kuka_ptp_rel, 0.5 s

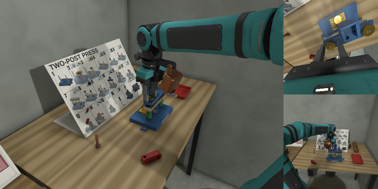R joints 40 -18 121 0 77 167, 370 -264 137, 0 0 -100, -46 -89 0, 39. Camera 245 383 530, 20 -84 -51, -97 -24 1

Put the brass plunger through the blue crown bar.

PTP_REL {A1 2.70, A2 4.20, A3 -9.62, A4 -0.04, A5 5.42, A6 -2.71}
GRIP(35.9)
